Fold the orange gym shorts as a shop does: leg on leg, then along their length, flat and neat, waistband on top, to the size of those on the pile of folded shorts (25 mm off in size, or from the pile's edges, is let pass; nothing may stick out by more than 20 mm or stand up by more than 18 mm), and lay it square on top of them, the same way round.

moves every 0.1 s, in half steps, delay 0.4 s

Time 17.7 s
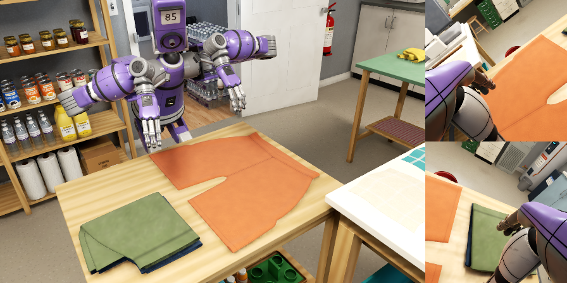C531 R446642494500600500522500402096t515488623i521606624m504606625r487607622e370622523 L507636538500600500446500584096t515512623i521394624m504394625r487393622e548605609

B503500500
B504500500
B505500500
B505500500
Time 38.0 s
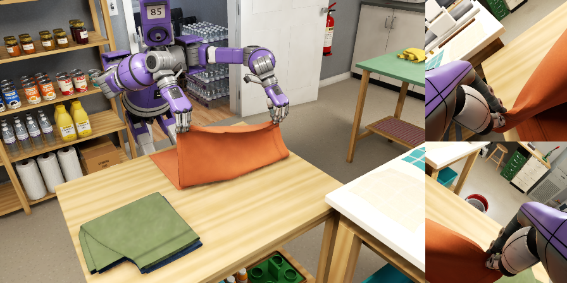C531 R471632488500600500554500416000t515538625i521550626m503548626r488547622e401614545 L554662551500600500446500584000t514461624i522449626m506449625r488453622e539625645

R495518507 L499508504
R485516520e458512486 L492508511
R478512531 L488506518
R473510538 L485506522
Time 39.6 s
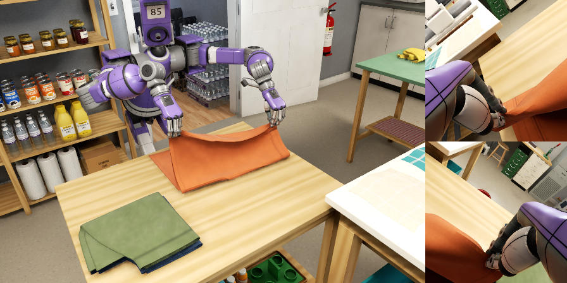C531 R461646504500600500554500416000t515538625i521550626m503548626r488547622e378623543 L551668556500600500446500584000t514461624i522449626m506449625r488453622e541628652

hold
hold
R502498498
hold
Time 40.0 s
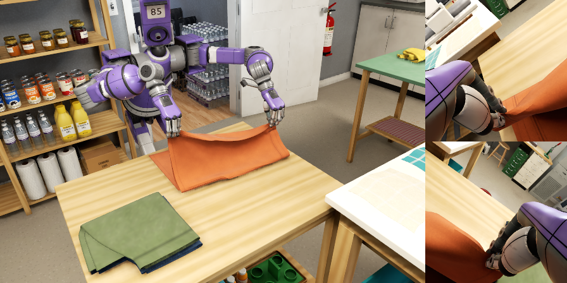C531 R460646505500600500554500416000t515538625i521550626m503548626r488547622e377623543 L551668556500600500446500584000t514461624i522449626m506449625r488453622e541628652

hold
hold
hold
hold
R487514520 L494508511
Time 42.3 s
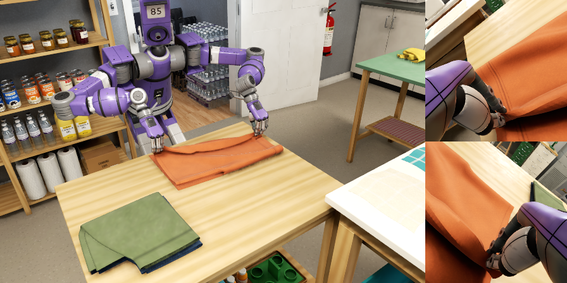C531 R435687543500600500554500416000t515538625i521550626m503548626r488547622e345639554 L538690577500600500446500584000t514461624i522449626m506449625r488453622e543636671

hold
hold
hold
L500500500
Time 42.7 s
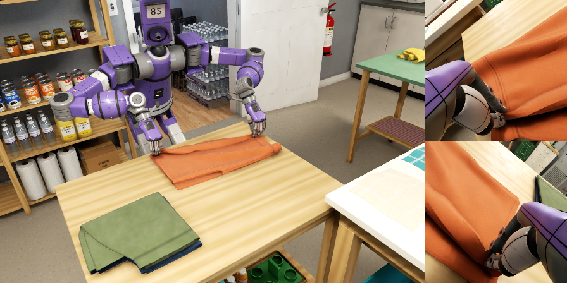C531 R432691547500600500554500416000t515538625i522550626m503548626r488547622e343640555 L536693579500600500446500584000t514461624i522449626m506449625r488453622e543637672

hold
Rt506544474i496472485m502487492 Lt507458475i496528485m499513493r500499500
R498502500t504532484i498484492m501497496r499507501 L498502502t505471485i497516492m499504496r499492501
Rt501503497i499507500m500515500r499517501 L497502505t502498497i499494499m498487499r499479502
R496502503t500482500i500522501m500530502r500527500 L497500507t501520500i499478500m498477500r499471501
Rt500476500i500525499m501524500r500520500 L497498507t501526501i495477500m499481500r501481499
R498502502t500477501i500521499m501515499r501510499 L497500507t500524502i498479499m500485501r501492498
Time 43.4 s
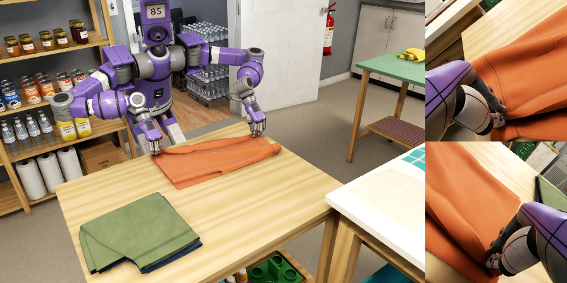C531 R432691547500600500554500416000t515538625i521550626m504549626r487548622e343640555 L536693579500600500446500584000t514461624i524449626m506448625r487451622e543637672

Rt500491500i500509499r501506499 L495500507t500509500i499491499m500494500r501496498
R498502502i500501500m500501500 L495500507t500501500i500497500
Rt500501500 L497500505
R499502504 L497500505
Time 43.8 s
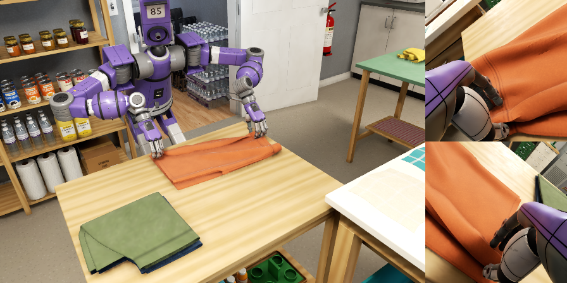C531 R432692547500600500554500416043t515518624i521576625m504576625r487573622e343640556 L535693580500600500446500584041t515482624i521426625m504425625r487426622e543637674

L495500505
R498500502 L495500507
R498500502 L497500507
L497500507
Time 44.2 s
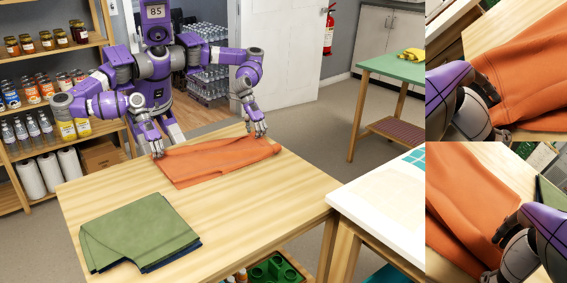C531 R431692548500600500554500416046t515516624i521577625m504577625r488577622e343641556 L535693581500600500446500584045t515483624i521423625m504423625r488422621e543637675

R498502502 L497500507
hold
hold
hold
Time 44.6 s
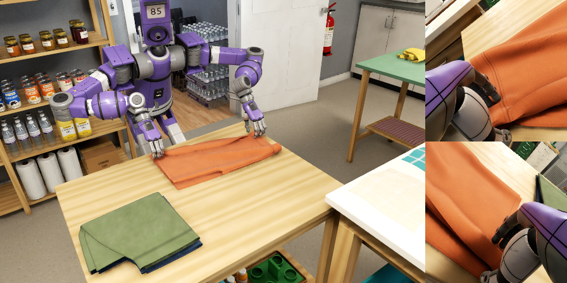C531 R431692548500600500554500416045t515517624i521577625m504577625r488577622e342641556 L534693583500600500446500584045t515483624i521423625m504423625r488422621e543637676

hold
hold
R500502500
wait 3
R502496498t500495500i500506500m500506500r500506500 L498490498t500506500i500495500m500495500r500495500
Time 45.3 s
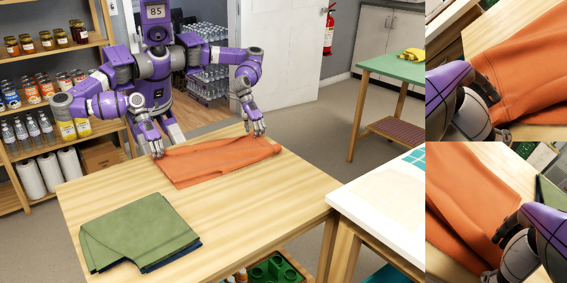C531 R431693548500600500554500416045t515517624i521577625m504577625r488577622e342641556 L533693583500600500446500584045t515483624i521423625m504423625r488422621e543637676

R504490497t500489500i500511500m500511500r500511500 L494480499t500511500i500489500m500489500r500489500
R506486497t500484500i500516500m500516500r500515500 L483472494t500516500i500485500m500485500r500484500
R508488499r500512500 L470474490t500517500i500483500m500483500r500483500
R512488502t500493500 L457478484
R517490506 L445484480
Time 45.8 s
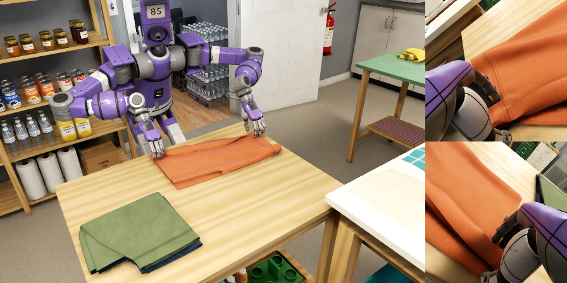C531 R431692548500600500554500416056t515512624i521582626m504582625r488583622e342641556 L533691583500600500446500584056t515488624i521418626m504418625r488417621e543636676

R521492507 L438492477
R527494508 L430496476
R532498510 L428502476
R532500512 L430504476
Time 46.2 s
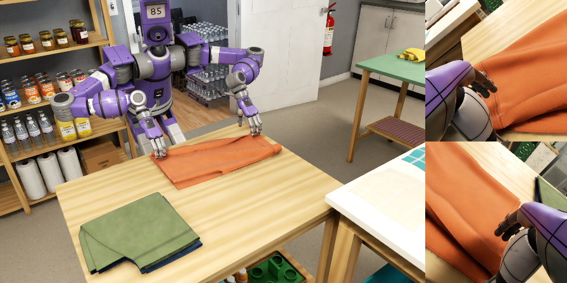C531 R434689548500600500554500416079t515500624i521594626m504594625r488595622e345641554 L525687580500600500446500584089t515505624i521401626m504401625r488401621e543636670

R530504514 L434508475e489510435
R530506514 L438512475e487508437
R528510512 L447518479
R526510510 L455518484
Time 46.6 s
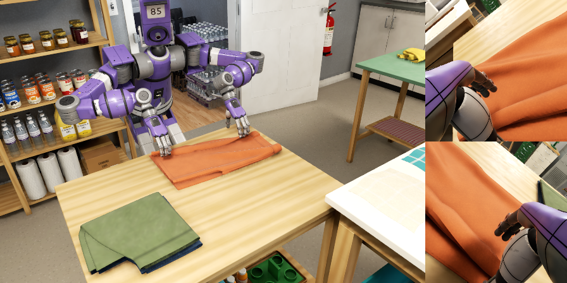C531 R440689550500600500554500416080t515499624i521594626m504594625r488595622e352643551 L510686575500600500446500584090t515505624i521401625m504401625r488400621e542638658

R520518511 L468524490
R513518508 L481522495
R507516505 L492518497
R504512501 L496516501
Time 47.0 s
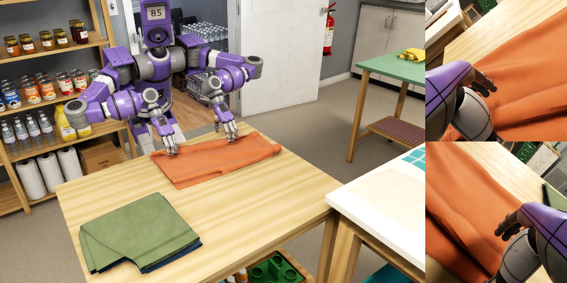C531 R445690553500600500554500416080t515499624i521594626m504594625r488595622e360647548 L499690571500600500446500584090t515505624i521401626m504401625r488400621e539641647

hold
hold
hold
hold
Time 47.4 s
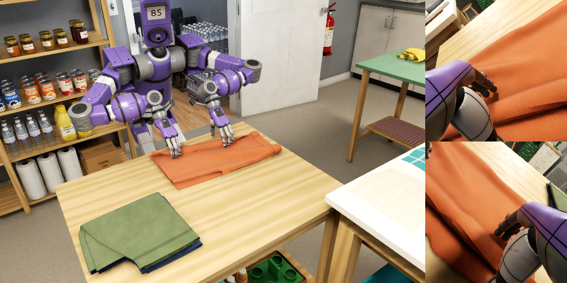C531 R447694554500600500554500416080t515499624i521594626m504594625r488595622e362649548 L496693570500600500446500584090t515505624i521401626m504401625r488400621e537643645

B491500500
B475500500
R497498505 B461500500
B457500500
L498498502 B465500500
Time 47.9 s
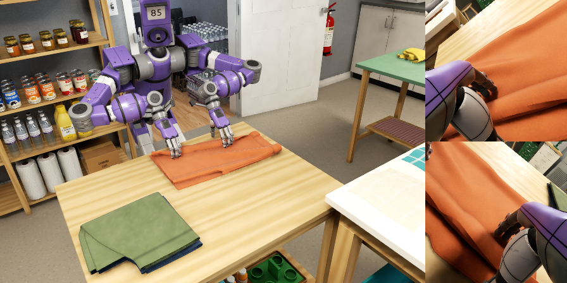C531 R447694554500600501554501416080t515499624i521594626m504594625r488595622e362649549 L496694571500600500446500584090t515505624i521401625m504401625r488400621e537644646

B481500500
hold
hold
hold
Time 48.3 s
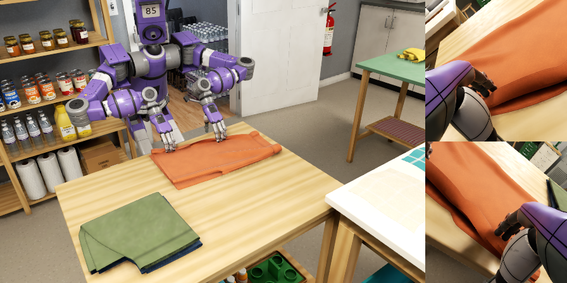C531 R438693569500600500554500416080t515499624i521594625m504594625r488595622e354649562 L487693585500600500446500584090t515505624i521401626m504401625r488400621e529644659

hold
hold
hold
R500500500t500502500i500498500m500498500r500498500 L500500500t500496500i500502500m500502500r500503500
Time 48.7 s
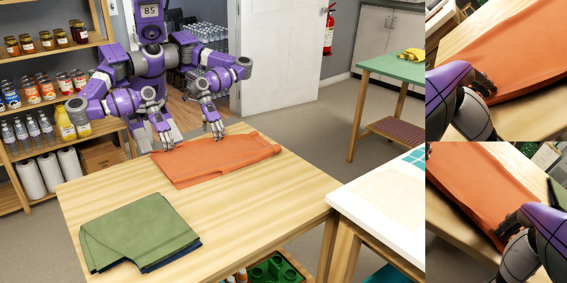C531 R438694569500600500554500416080t515499624i521594625m504594625r488595622e353649563 L487694585500600500446500584090t515505624i521401626m504401625r488400621e528644660

R499500504t500508500i500493500m500492500r500493500 L499500504t500491500i500507500m500508500r500508500
R497500505t500512500i500488500m500488500r500489500 L497498505t500487500i500511500m500512500r500512500
R497500505t500512500i500489500m500488500r500489500 L497498505t500487500i500511500m500512500r500512500
R497500505t500511500i500489500m500489500r500488500 L497498505t500487500i500511500m500512500r500512500
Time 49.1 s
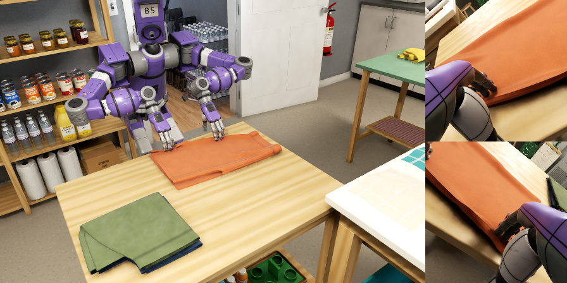C531 R438694569500600500554500416079t515500624i521594625m504594625r488595622e353649563 L487694585500600500446500584088t515504624i521401626m504401625r488401621e528644660

R497498505t500504500i500498500m500499500r500493500 L499498504t500489500i500511500m500512500r500512500
R497496505t501518497i500490499m500495499r500494500 L499496504t500496500i500510500m500505500r500505500
R498492502t500501500i500497500m500497500 L497490505t500498500i500505500m500505500r500504500
R498484502t500507499i500494499m500496499r500495500 L498482502t500498500m500502500r500505500
